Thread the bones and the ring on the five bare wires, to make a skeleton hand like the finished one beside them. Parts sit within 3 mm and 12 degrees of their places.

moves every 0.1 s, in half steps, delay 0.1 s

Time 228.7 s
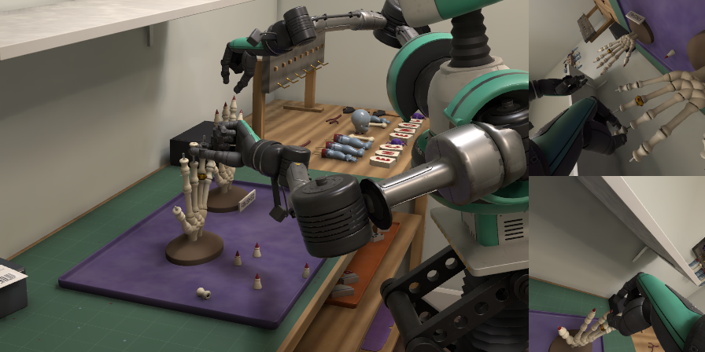C517 R487583674471592527433461563011t515529624i515565625m506544574r490540566l479539560e580553704 L473607614401500514487506401001t517465625i517443626m507455563r490457556l478458551e526595501

hold
hold
hold
Lt500494499i500504499
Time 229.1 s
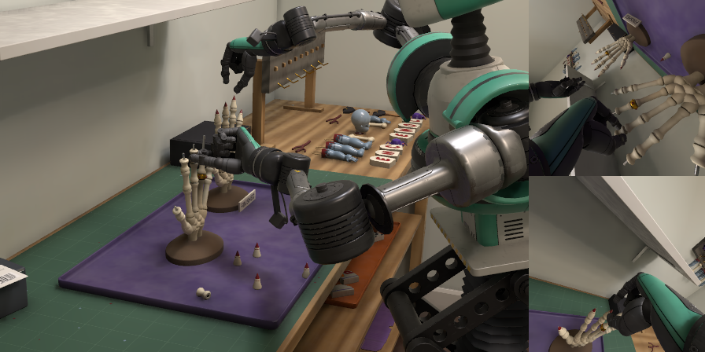C517 R487583674471592527433461563011t515529624i515565625m506544574r490540566l479539560e580553704 L473608615401500514487506401001t517465625i517443626m507455563r490457556l478458551e527596501

Lt500499500i500501500
Lt500501500i500499500
Lt500502500i500499500
Lt501502499i500498499
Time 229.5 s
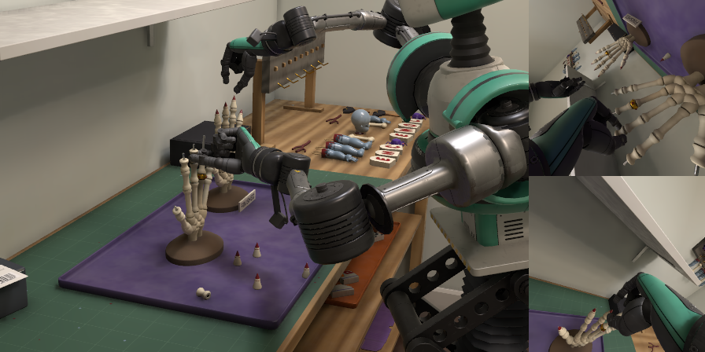C517 R487583674471592527433461563011t515529624i515565625m506544574r490540566l479539560e580553704 L473608614401500513487506401004t516467625i517442626m507455563r490457556l478458551e527596501

Lt501503500i500497500
Lt500505500i499493500m500501504r500502503l501502503
Lt499503500i499494500r500503504l500501503
Lt498502499m500502505r500500505l501502506
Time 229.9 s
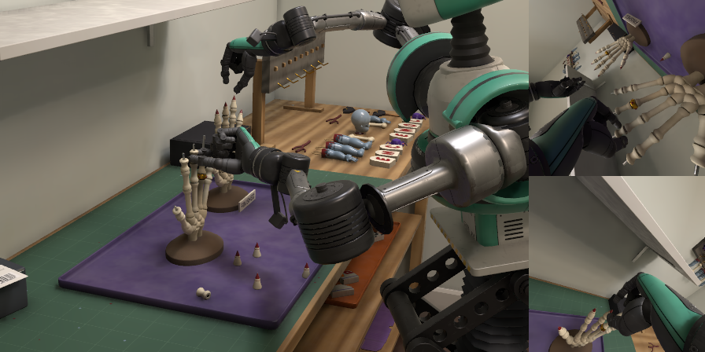C517 R487583674471592527433461563011t515529624i515565625m506544574r490540566l479539560e580553704 L472608614401500513487506401010t517471625i516436626m507456566r490459559l478459553e527595501

Lm499500506r500500503l500501503
Lt499500500r500500502
Lm500499504r500500502l500500502
L506496500r500500502
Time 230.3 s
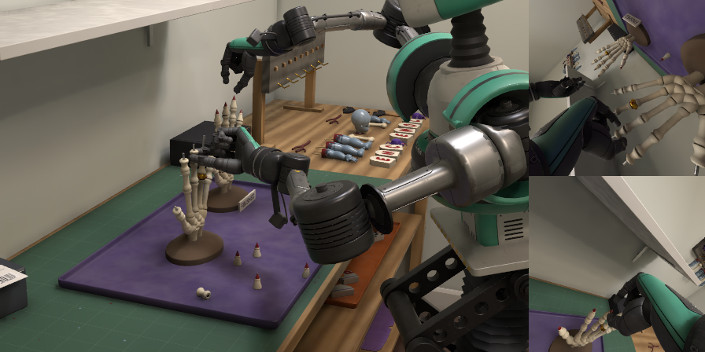C517 R487583674471592527433461563011t515529624i515565625m506544574r490540566l479539560e580553704 L472608614401500513487506401011t515472624i516434626m506457571r490459562l478460556e527595501

L514494497m500500502r500500502
L528490491498502496500m500500502r500500502l501500502e497482488
L545486482495504490500r500500502e499470474
L553484473489506485500e500456464
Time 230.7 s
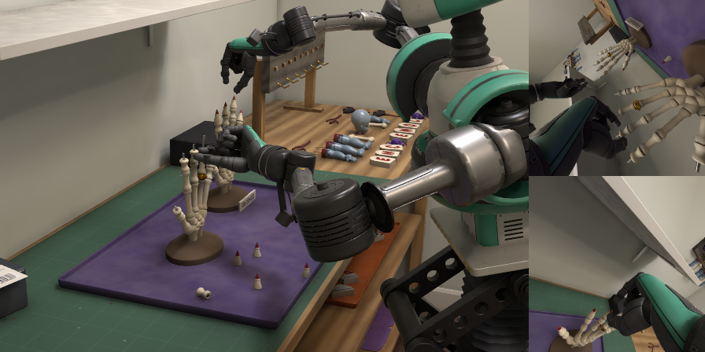C517 R487583674471592527433461563011t515529624i515565625m506544574r490540566l479539560e580553704 L478607613401503515485505401011t515472625i516434626m506457574r490459565l479460559e526592499

L548490463485506475500r500501501e502440458
L540494462478506469500
L534494466476504467500
L531494470474502467500
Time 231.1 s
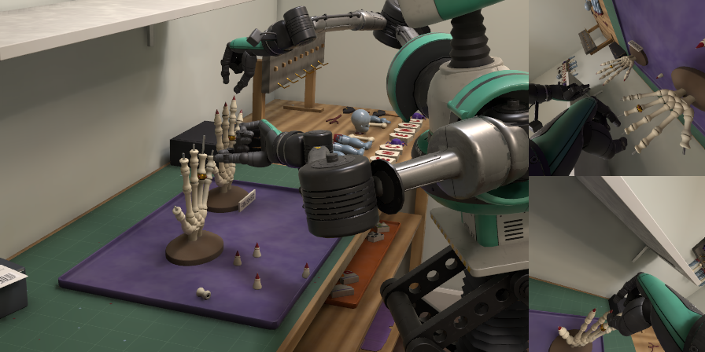C517 R487583674471592527433461563011t515529624i515565625m506544574r490540566l479539560e580553704 L487606606404524517481495402011t515472625i516434626m507456574r490460566l479460559e527579491

L529496472472500467500
L527500471472498467500
L526504469472496467500
L522518457474494465500
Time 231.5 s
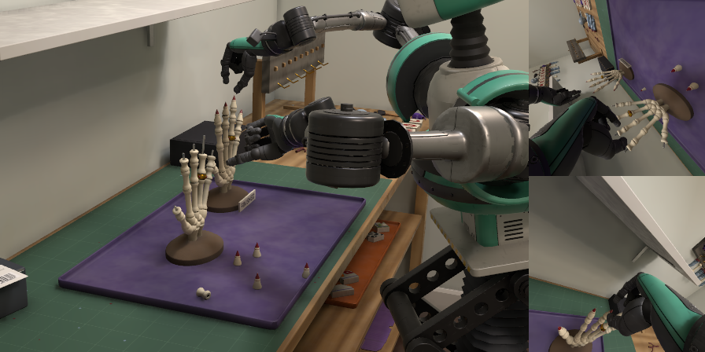C517 R487583674471592527433461563011t515529624i515565625m506544574r490540566l479539560e580553704 L493606599412547510479481404011t515472625i516434626m507456574r490460566l479460559e528562490

L515534443476496463500
L505548436480500463500
L491554436484506463500e524486465
L479552443488510461500
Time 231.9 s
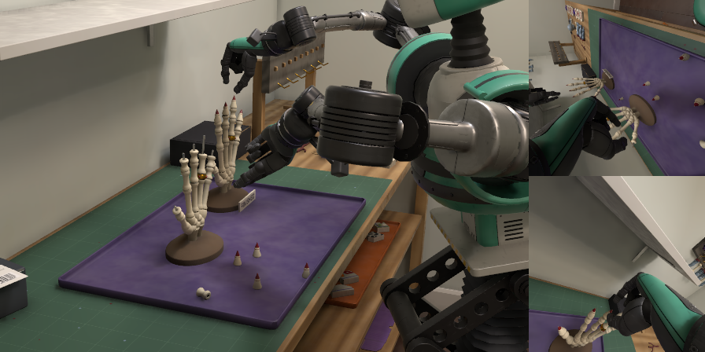C517 R487583674471592527433461563011t515529624i515565625m506544574r490540566l479539560e580553704 L495616587427568502473473408011t515472625i516434626m507456574r490460566l479460559e532557484

L471546451490514460500
L472540459492516462500
L472538465492518462500
L474536467494520462500
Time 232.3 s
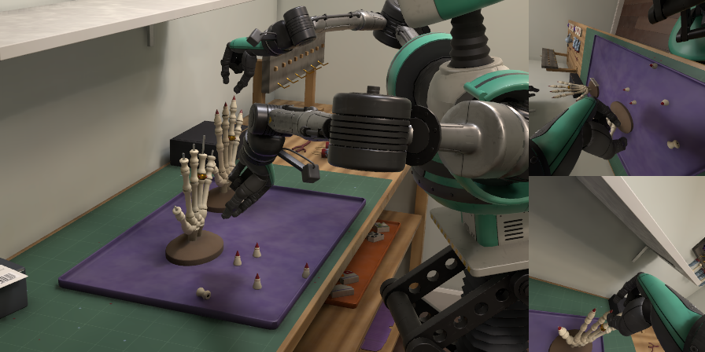C517 R487583674471592527433461563011t515529624i515565625m506544574r490540566l479539560e580553704 L490624579445583504459477412011t515472625i516434626m507456574r490460566l479460559e534558481

L476534467494520462500
L476536465496518462500
L476540465496518462500
L474544467494518464500
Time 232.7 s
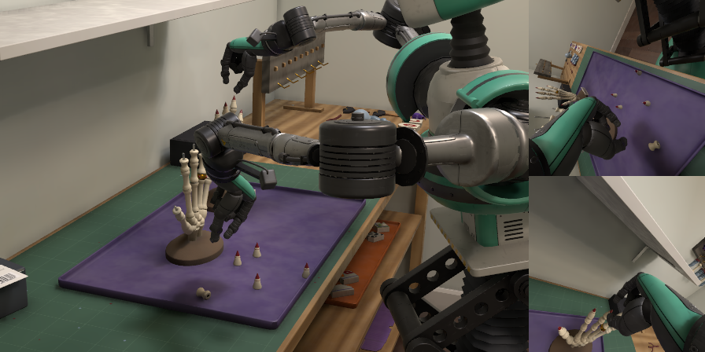C517 R487583674471592527433461563011t515529624i515565625m506544574r490540566l479539560e580553704 L486634571473596507441489420011t515472625i516434626m507456574r490460566l479460559e530570485

L470546469492516464500
L469546474490512468500e469528564
L471548481489510473500e472524570
L477540487489508483500
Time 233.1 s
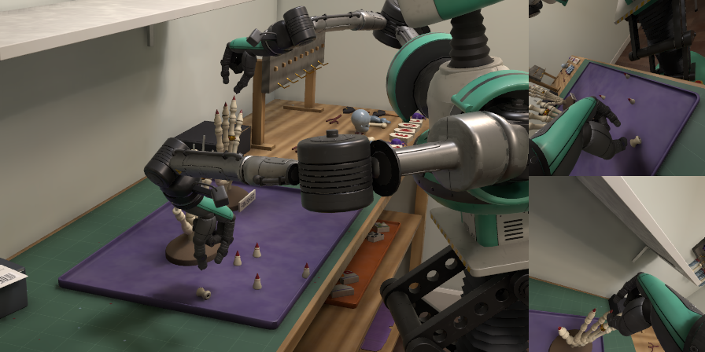C517 R487583674471592527433461563011t515529624i515565625m506544574r490540566l479539560e580553704 L481643565496600503432500427011t515472625i516434626m507456574r490460566l479460559e524576497

L488532495493504490500
L496520498
hold
L500502500498500500500
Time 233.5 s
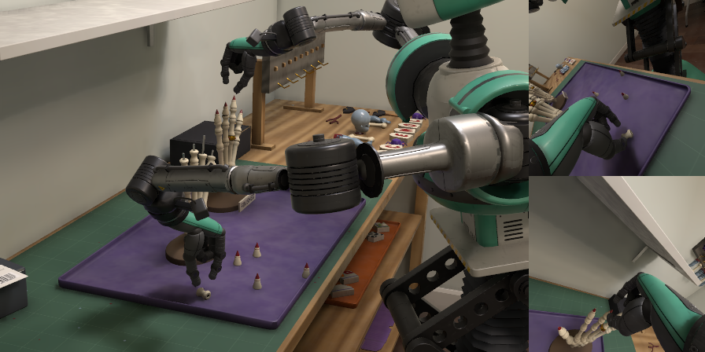C517 R487583674471592527433461563011t515529624i515565625m506544574r490540566l479539560e580553704 L479648565501600500430501428011t515472625i516434626m507456574r490460566l479460559e522579502

hold
L500500500500500500500
L500506498t500502500i500499500
L498520500
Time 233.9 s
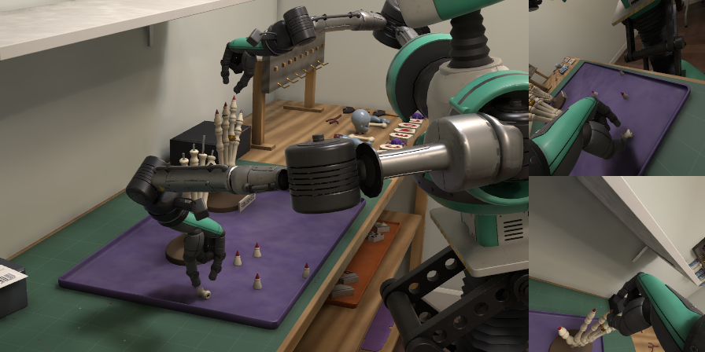C517 R487583674471592527433461563011t515529624i515565625m506544574r490540566l479539560e580553704 L479649565501600500430501428012t515472625i516434626m507456574r490460566l479460559e522580502

L498530500
L498530500
L500522500
L500514500
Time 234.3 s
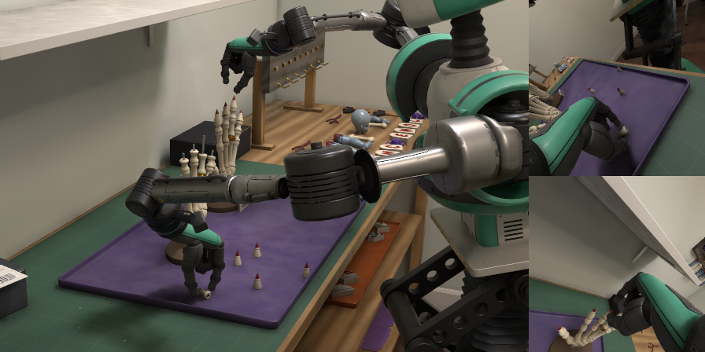C517 R487583674471592527433461563011t515529624i515565625m506544574r490540566l479539560e580553704 L479655565501600500430501428014t515473625i516434626m507456574r490460566l479460559e522583504

L500508500
Li499500500
hold
Li499499499
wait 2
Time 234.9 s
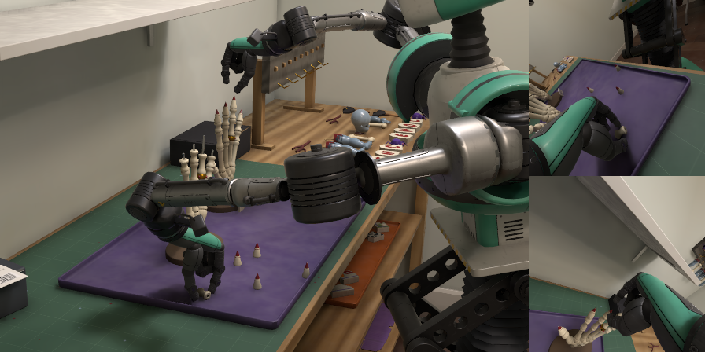C517 R487583674471592527433461563011t515529624i515565625m506544574r490540566l479539560e580553704 L479655565501600500430501428013t515473625i515434625m507456574r490460566l479460559e522583504

hold
Lt499494500i500503501
hold
L502502500i500504500
Lt500494500i501507500
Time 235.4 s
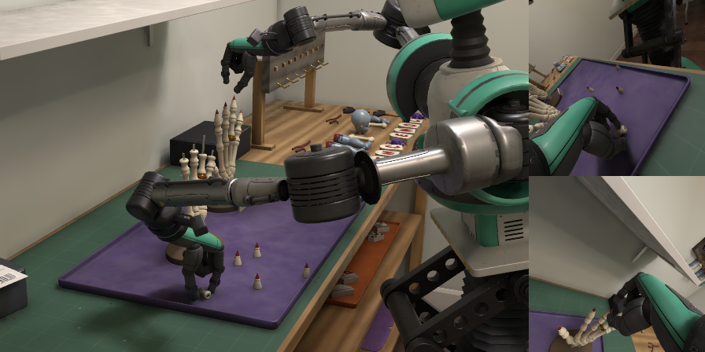C517 R487583674471592527433461563011t515529624i515565625m506544574r490540566l479539560e580553704 L479655565501600500431501428010t515470625i515434626m507456574r490460566l479460559e522583504

Lt500495500
Lt500495500i501506500
Lt500495500i501508500
Lt501497498i501506498
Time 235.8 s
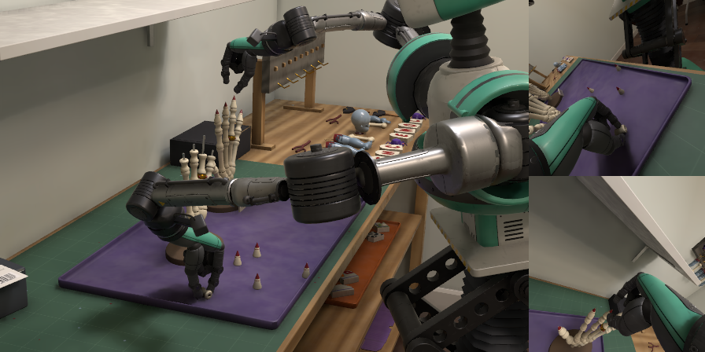C517 R487583674471592527433461563011t515529624i515565625m506544574r490540566l479539560e580553704 L479655565501600500430501428002t515464625i515439626m507456574r490460566l479460559e522583504

Lt501492497i502510496m500500498r500500498l500500499
L500502498t501490496i502510495m500500497r500500497l500500497
Li501509497m500500497l501500497
Lm500500497r500500497
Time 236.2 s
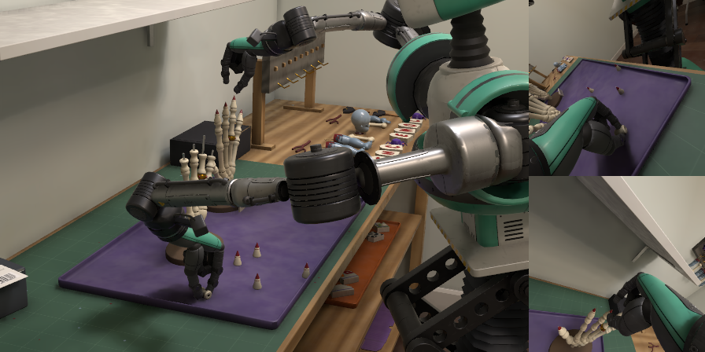C517 R487583674471592527433461563011t515529624i515565625m506544574r490540566l479539560e580553704 L479655565501600500430501428000t515464624i516442625m507456572r490460564l479460557e522583504

Lt501492498i500506499m500500497r500500497l501499498
Lm500500497l500500498
Lt501491497m500500497r500500497l500500498
L500496500m500500497l500500498
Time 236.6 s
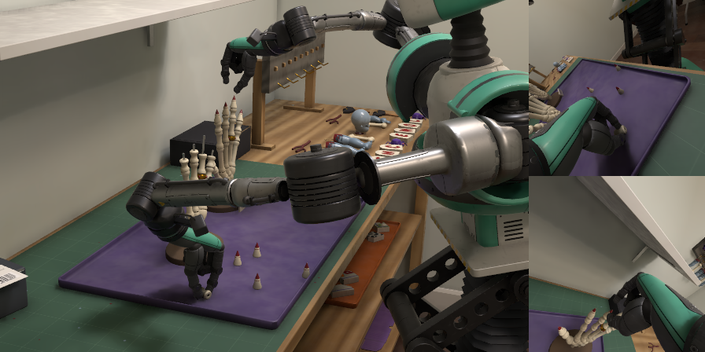C517 R487583674471592527433461563011t515529624i515565625m506544574r490540566l479539560e580553704 L479655565501600500430501428000t515464624i516442626m507456569r490460561l479460555e522583504

L500486500
L502468508502498504500m500500497r500499498l500499498
L505452520505498510500
L510444538507496518500
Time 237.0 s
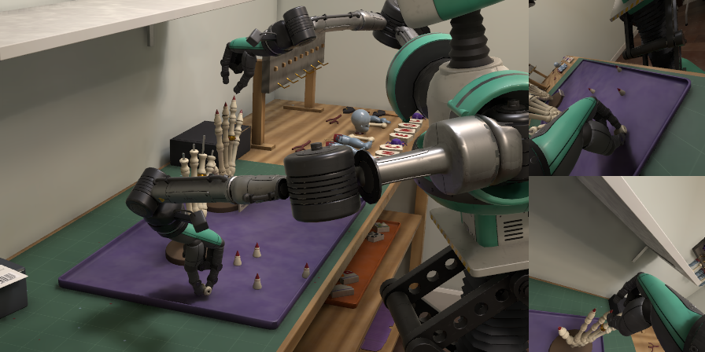C517 R487583674471592527433461563011t515529624i515565625m506544574r490540566l479539560e580553704 L479651566499600501431500428000t515464624i516441626m507456565r490460558l478459552e523581502

L513444559511494527500r500498499e507464472
L514442575514492533500e507460476
L510438584516490537500i501508497m500499500e505460484
L506434586518488535500t502491497m500499499e502464494
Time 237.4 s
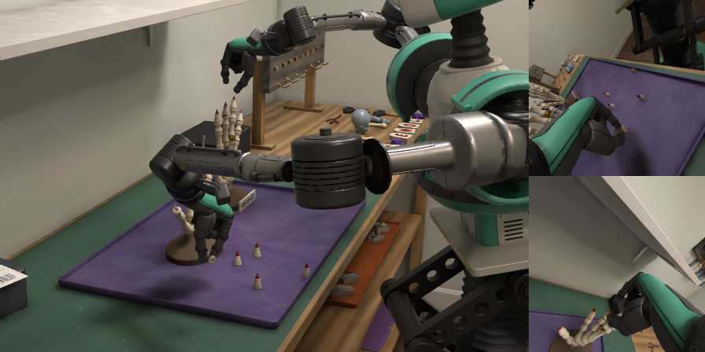C517 R487583674471592527433461563011t515529624i515565625m506544574r490540566l479539560e580553704 L480639579479598508435492424000t515464624i516441626m507456564r490458557l478459552e524573497

L504432580518486535500l500499499
L502434572518486535500t502490497r499499499
L504438568518486535500m500500499
L508448568516488537500e501450514
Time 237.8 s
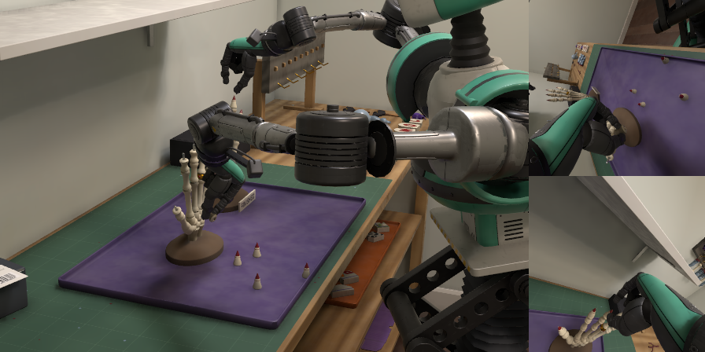C517 R487583674471592527433461563011t515529624i515565625m506544574r490540566l479539560e580553704 L480625595455588515446486417001t515464624i516442625m507455564r490457556l478458551e524565497

L514460567514492539500e501442522
L515470565512496539500
L519478561510498540500
L521484557512500539500
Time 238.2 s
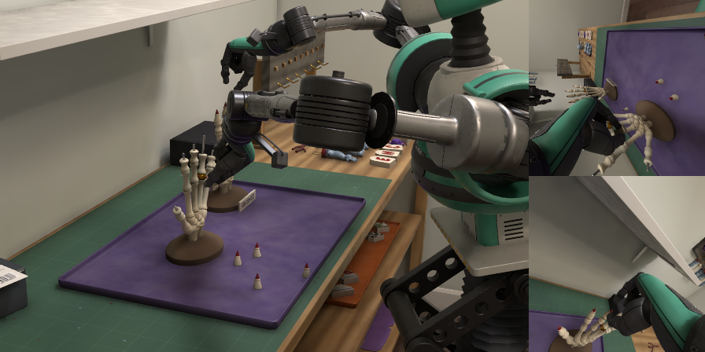C517 R487583674471592527433461563011t515529624i515565625m506544574r490540566l479539560e580553704 L481617609432571519455480413000t515464624i516442625m507455563r489457556l478458551e524554504

L523484553514502539500
L518482547516502539500
L514474541518504539500
L510466534520504537500
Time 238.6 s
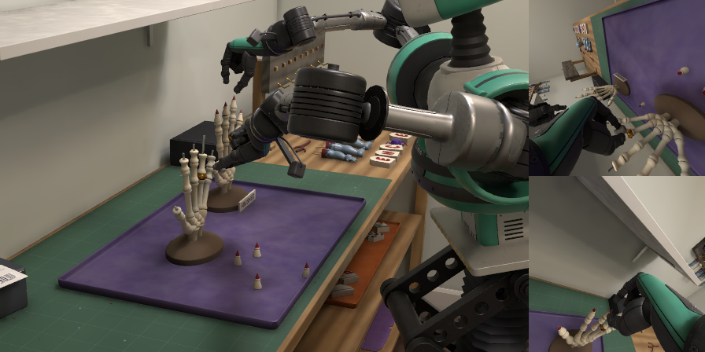C517 R487583674471592527433461563011t515529624i515565625m506544574r490540566l479539560e580553704 L485612620416548526460477412000t515464624i516442625m507455563r489457556l478458551e522562507

L503458526522504537500
L495452516524504535500
L484448507524504535500
L474450503522502533500
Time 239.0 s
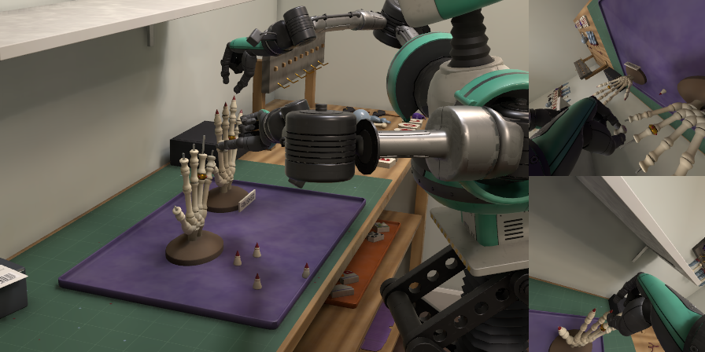C517 R487583674471592527433461563011t515529624i515565625m506544574r490540566l479539560e580553704 L485603625408522533462481409000t515464624i516442625m507455563r489457556l478458551e522574504

L466458504518498529500
L466472506511498521500
L470492506507498514500
L482504505
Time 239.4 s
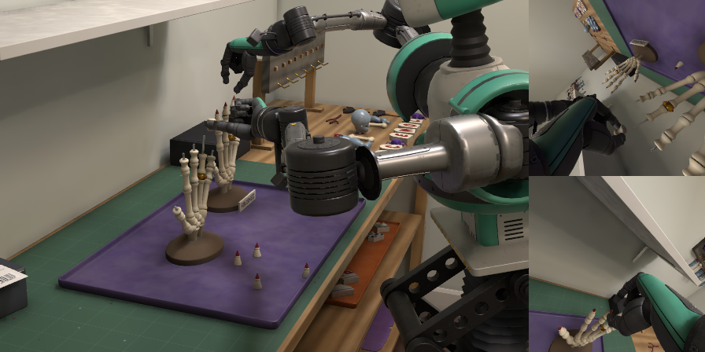C517 R487583674471592527433461563011t515529624i515565625m506544574r490540566l479539560e580553704 L478595626406502534466484407000t515464624i516442625m507455563r489457556l478458551e522582505

hold
hold
L500500500
hold
L500502498
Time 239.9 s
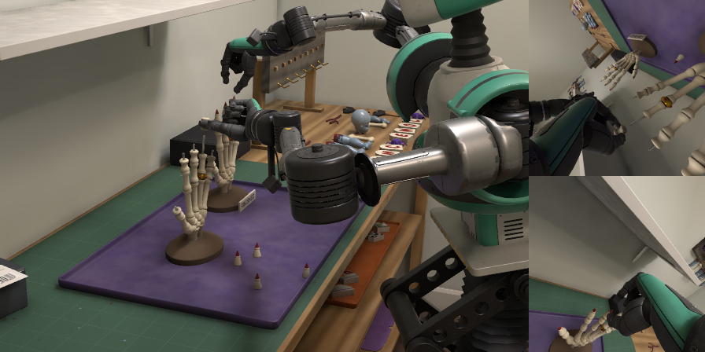C517 R487583674471592527433461563011t515529624i515565625m506544574r490540566l479539560e580553704 L476596626406500534467484407000t515464624i516442625m507455563r489457556l478458551e522583505

L498506498500500502500
L498510496
L498512498
L500512498
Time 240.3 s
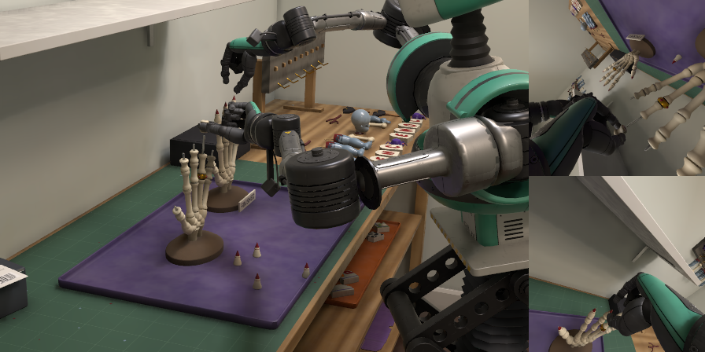C517 R487583674471592527433461563011t515529624i515565625m506544574r490540566l479539560e580553704 L476597626406499534467484407000t515464624i516442625m507455563r489457556l478458551e523585505

L500512498
L500510498
L500510498
L500508498
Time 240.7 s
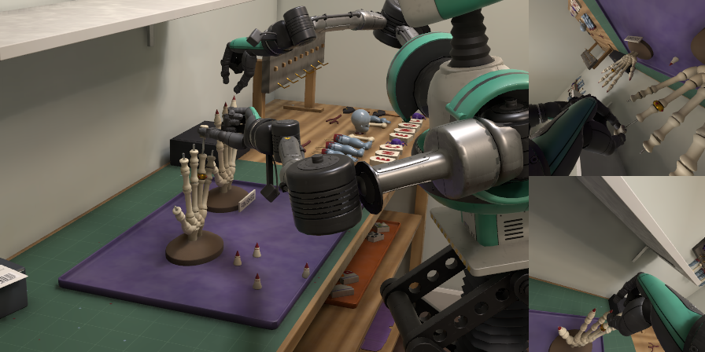C517 R487583674471592527433461563011t515529624i515565625m506544574r490540566l479539560e580553704 L476600625406499534467484407000t515464624i516442625m507455563r489457556l478458551e523587504

hold
hold
hold
L500512498
